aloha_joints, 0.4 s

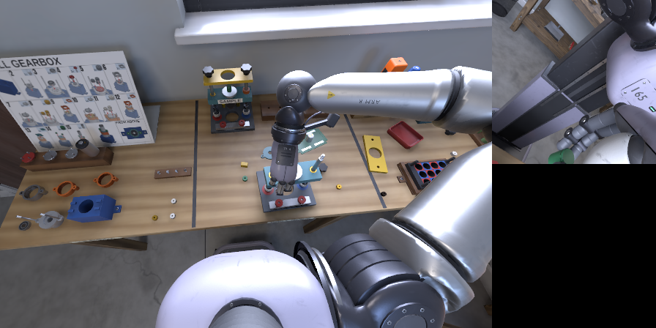R joints 128 54 56 128 143 84 74, 271 -109 196, 0 1 -100, -97 26 0, 10, tips 13 27 104, 20 50 105, 6 51 105, -8 35 50. Torso joints 813. Base. Head -6 63. Camera 113 -9 616, 45 -4 -89, -10 -99 0
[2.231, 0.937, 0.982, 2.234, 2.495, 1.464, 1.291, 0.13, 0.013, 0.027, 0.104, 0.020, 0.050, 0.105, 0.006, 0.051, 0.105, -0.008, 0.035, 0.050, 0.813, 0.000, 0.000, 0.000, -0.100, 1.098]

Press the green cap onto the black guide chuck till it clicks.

[2.225, 0.991, 0.938, 2.041, 2.441, 1.642, 1.129, 0.00, 0.013, 0.031, 0.103, 0.020, 0.047, 0.105, 0.005, 0.048, 0.104, -0.008, 0.034, 0.051, 0.813, 0.000, 0.000, 0.000, -0.099, 1.096]
